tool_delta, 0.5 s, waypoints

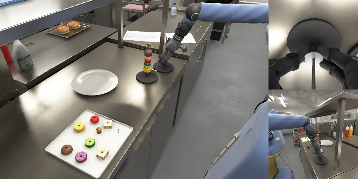R 205 626 1170, -31 93 19, -55 -1 -84, 25, tips 0 -27 176, 15 17 177, -15 25 177. Base. Camera 1552, 1 59 81, 100 -1 0

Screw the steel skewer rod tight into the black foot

R499501498506500515485t500520493i500490497m500486496 B500501500
